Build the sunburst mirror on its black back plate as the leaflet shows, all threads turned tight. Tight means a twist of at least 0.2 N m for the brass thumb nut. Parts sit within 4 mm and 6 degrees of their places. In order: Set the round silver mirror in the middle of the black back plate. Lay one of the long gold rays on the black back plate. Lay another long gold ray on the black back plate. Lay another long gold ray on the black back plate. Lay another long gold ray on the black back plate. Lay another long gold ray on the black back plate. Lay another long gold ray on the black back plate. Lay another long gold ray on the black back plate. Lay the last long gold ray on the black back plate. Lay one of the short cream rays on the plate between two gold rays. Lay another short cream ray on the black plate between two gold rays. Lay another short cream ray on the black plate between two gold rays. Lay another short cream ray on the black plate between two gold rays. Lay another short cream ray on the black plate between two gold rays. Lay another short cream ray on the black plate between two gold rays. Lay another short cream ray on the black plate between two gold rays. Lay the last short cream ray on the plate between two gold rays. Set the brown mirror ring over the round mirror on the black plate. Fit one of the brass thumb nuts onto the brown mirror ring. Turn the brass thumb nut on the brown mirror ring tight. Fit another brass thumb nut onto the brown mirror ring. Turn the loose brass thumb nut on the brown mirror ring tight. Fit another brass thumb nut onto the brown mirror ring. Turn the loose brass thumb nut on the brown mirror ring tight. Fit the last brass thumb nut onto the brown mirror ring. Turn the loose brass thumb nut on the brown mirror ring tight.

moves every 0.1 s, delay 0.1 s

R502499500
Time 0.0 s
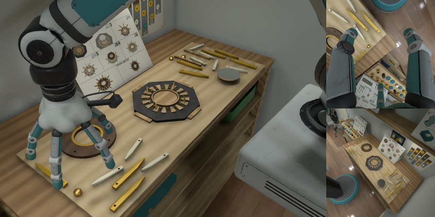C538 R453615359500600500431500428158t500410647i585472647m553573647r447573647l415472647e541500362

B503496500
B511487500
B521476500
B529466500
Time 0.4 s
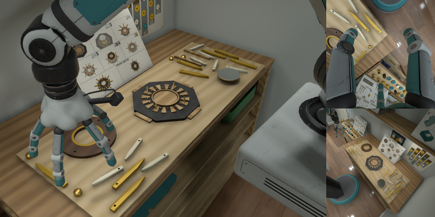C538 R454615362500600501431501428158t500410647i585472647m553573647r447573647l415472647e542500365

B534460500
B535459500
B533462500
B527468500
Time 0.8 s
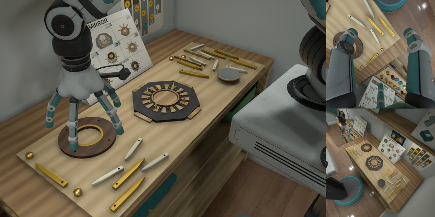C538 R455615384500600500431500428158t500410647i585472647m553573647r447573647l415472647e543500387

B519478500
B509489500
hold
hold
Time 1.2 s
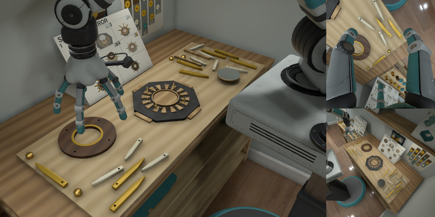C538 R456615397500600500431500428158t500410647i585472647m553573647r447573647l415472647e544500400

hold
hold
hold
hold
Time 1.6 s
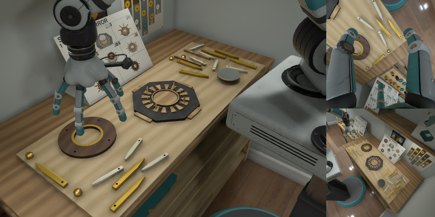C538 R456615396500600500431500428158t500410647i585472647m553573647r447573647l415472647e544500400

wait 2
Ri501500500l499500500
Ri507498497l493498497
Ri515495492l487496493
Ri518494489l482494489
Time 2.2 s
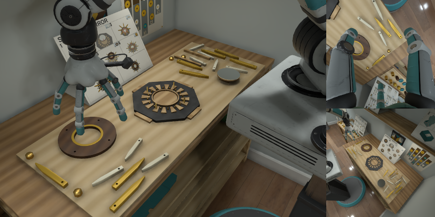C538 R456615396500600500431500428158t500410647i588472646m553573647r447573647l412472646e544500400

Rl487496492
Ri512496491l488496491
Ri510497492l490497492
hold
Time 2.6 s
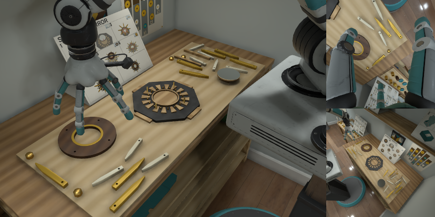C538 R456615396500600500431500428158t500410647i606466635m553573647r447573647l395466636e544500400

hold
R509499509t500503500m498498500r502498500
R518499519t500506500m496495500r504495500
R527498529t500509500m495493500r505493500
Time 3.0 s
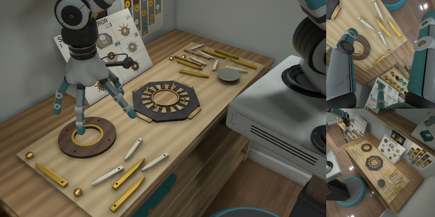C538 R457615398500600500431500428158t500411647i613464629m552572647r448572647l388464630e545499401

R532498535t500510500m495492500r505492500
R535499539t500509500m494492500r506492500
R535500540t500507500m494492500r506492500
R536499540500501500500t500505500m498497500r502497500
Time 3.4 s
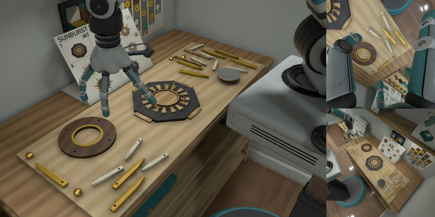C538 R470615413500600500431500428138t500423647i613464629m545562647r455562647l388464630e554494406

R536499540t500505500m498497500r502497500
R536499540t500497500
R536499540t500506501i498501502m493490500r507490500l503501503
R536499540t500499500i500500499m499499500r501499500l499500499
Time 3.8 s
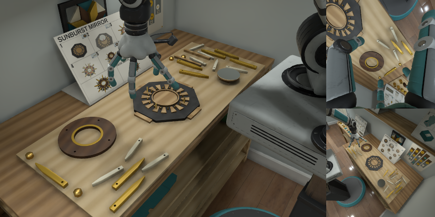C538 R485615430499600499430499428127t500428647i613464629m542558647r458558647l388464630e563490411

R536499540t500503499i500500499m500501499r500501499
R536499540
R536499540501501499500i501499499m501501500r499501500l497499497
R536499540i500500501
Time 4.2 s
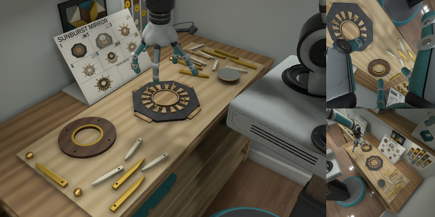C538 R501615448499600499430499428122t500431647i612464629m540556646r460556646l389464631e571487414

R536499540
R536500540i500500501l498499498
R536500540
R536501540
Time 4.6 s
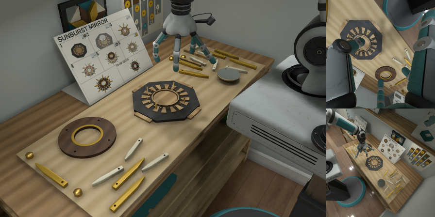C538 R516615466500600499430499429122t500431646i613463629m541556647r459556647l388464630e577487417

R536501540
R536502541501501500500i502499498
R536504541
R535506540
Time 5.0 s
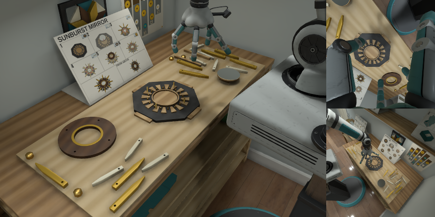C538 R532616484499600499429499429122t500431646i612464630m541556647r460556647l387463629e579487422

R534507540
R534510540
R535512539
R534514539
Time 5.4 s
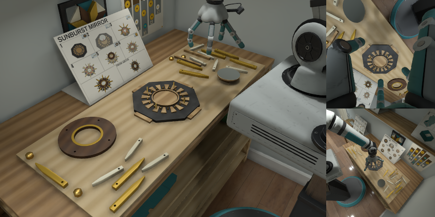C538 R547620501499600499429499430122t500431646i613463629m541556647r460556647l387463629e580490432

R533517538i499500500
R532521536
R531525534501501499500
R529530532
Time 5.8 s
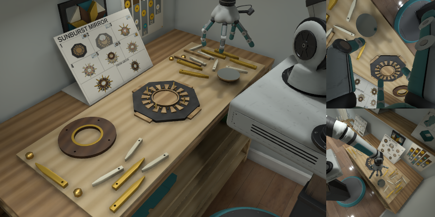C538 R561627518499600499429499429122t500431646i612463630m541556647r460556647l387463629e582496446

R526534530i501500500l501500500
R522539525i500500501
R519543521i500500501l499500499
R514545515501501500500l496499496
